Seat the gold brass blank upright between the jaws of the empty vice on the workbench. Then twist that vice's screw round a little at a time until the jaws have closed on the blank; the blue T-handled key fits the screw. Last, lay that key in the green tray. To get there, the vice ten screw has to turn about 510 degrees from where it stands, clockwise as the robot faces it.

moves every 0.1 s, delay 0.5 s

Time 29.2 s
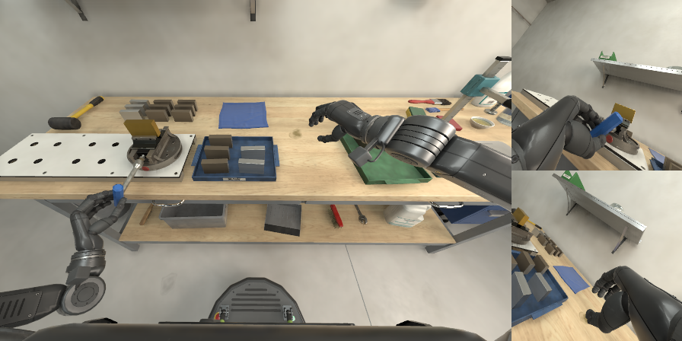C549 R543573351475581553457442569031t515524624i521570625m505569625r487570622l473572609e631562266 L402603314531512594577555467016t515468624i520437625m504437624r488439622l472439610e362556238

L500499501
hold
hold
hold
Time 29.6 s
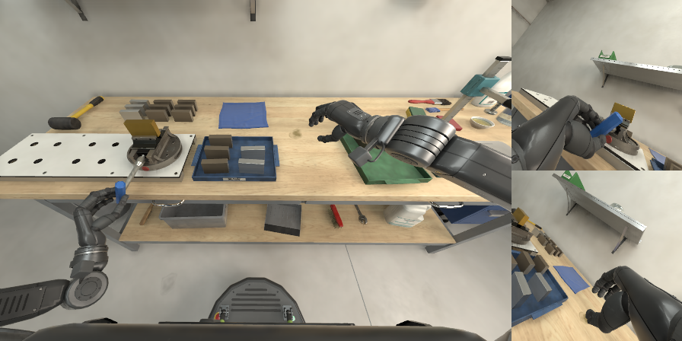C549 R543573351475581553457442569031t515524624i521570625m505569625r487570622l473572609e631562266 L402603317531513594577555467016t515468624i520437625m504437624r488439622l472439610e362557238

L501499501
hold
L501498501500500504500
L500497501500500513500
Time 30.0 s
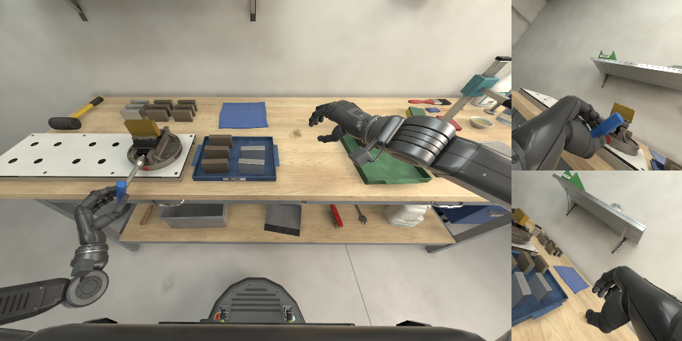C549 R543573351475581553457442569031t515524624i521570625m505569625r487570622l473572609e631562267 L402603317531512594577555467017t515469624i521437625m504437625r487439621l472439610e362557238

L500497501500500526500
L502498501500500539500
L503498501501500548500
L503498501501500551500
L503499501501500552500
L504500501500500552500
